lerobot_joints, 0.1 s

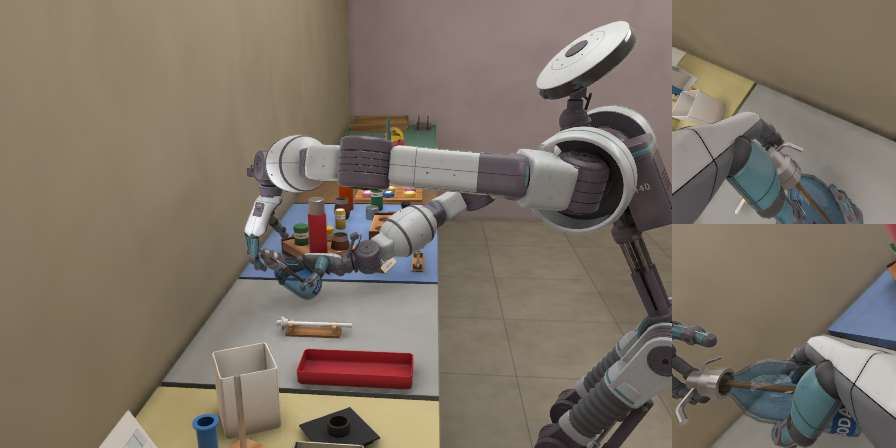R joints 90 18 -97 76 143 22 14, 863 217 85, 19 95 -24, 98 -20 0, 75, tips 14 11 152, 31 108 154, 6 105 154. L joints 126 38 -113 70 95 -83 116, 873 298 210, -4 -45 -89, -7 -89 45, 109, tips 22 7 153, 30 -123 155, 6 -123 155. Torso joints 468. Base. Camera -212 1682 848, 50 -81 -31, -85 -52 -3
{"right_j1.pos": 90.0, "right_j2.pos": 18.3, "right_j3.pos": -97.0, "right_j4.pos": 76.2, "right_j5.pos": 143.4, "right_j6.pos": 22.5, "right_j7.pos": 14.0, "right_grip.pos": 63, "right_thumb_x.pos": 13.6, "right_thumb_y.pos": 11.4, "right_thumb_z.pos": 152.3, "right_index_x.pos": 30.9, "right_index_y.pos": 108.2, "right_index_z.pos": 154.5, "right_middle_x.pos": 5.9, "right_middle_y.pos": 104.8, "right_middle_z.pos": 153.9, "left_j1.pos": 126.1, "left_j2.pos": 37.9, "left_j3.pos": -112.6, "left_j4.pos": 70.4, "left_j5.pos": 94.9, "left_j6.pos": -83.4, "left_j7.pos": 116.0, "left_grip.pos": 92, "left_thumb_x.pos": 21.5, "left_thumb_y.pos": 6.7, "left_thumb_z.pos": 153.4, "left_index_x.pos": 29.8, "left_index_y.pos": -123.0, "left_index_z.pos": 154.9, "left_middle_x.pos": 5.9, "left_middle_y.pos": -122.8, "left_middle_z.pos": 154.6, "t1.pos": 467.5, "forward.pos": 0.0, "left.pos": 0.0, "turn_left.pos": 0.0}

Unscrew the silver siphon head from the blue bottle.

{"right_j1.pos": 89.0, "right_j2.pos": 18.4, "right_j3.pos": -95.7, "right_j4.pos": 76.1, "right_j5.pos": 141.7, "right_j6.pos": 22.1, "right_j7.pos": 14.9, "right_grip.pos": 50, "right_thumb_x.pos": 21.9, "right_thumb_y.pos": 49.3, "right_thumb_z.pos": 147.4, "right_index_x.pos": 29.5, "right_index_y.pos": 80.4, "right_index_z.pos": 151.6, "right_middle_x.pos": 6.1, "right_middle_y.pos": 95.7, "right_middle_z.pos": 152.4, "left_j1.pos": 126.2, "left_j2.pos": 37.8, "left_j3.pos": -112.6, "left_j4.pos": 70.7, "left_j5.pos": 94.9, "left_j6.pos": -83.6, "left_j7.pos": 116.3, "left_grip.pos": 92, "left_thumb_x.pos": 21.2, "left_thumb_y.pos": 6.6, "left_thumb_z.pos": 153.5, "left_index_x.pos": 29.7, "left_index_y.pos": -122.8, "left_index_z.pos": 155.0, "left_middle_x.pos": 5.9, "left_middle_y.pos": -123.0, "left_middle_z.pos": 154.6, "t1.pos": 467.6, "forward.pos": 0.0, "left.pos": 0.1, "turn_left.pos": 0.0}
